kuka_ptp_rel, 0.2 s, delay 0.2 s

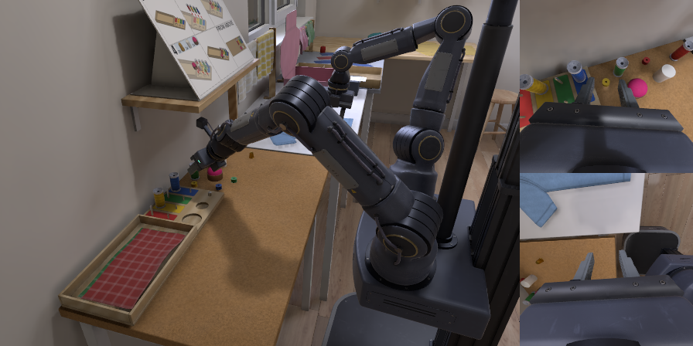R joints -31 -6 -38 115 -25 65 87, 344 -323 892, 9 0 -100, -99 -9 -9, 46. L joints -11 45 9 86 -71 17 -129, 668 32 842, 69 -25 -68, -33 -94 0, 43. Torso joints 362. Base. Camera 104 907 1405, 33 -80 -50, -93 -37 -1

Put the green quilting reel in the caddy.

L: PTP_REL {A1 -0.87, A2 1.42, A3 0.05, A4 -1.69, A5 0.09, A6 0.68, A7 0.22}
L: GRIP(48.0)
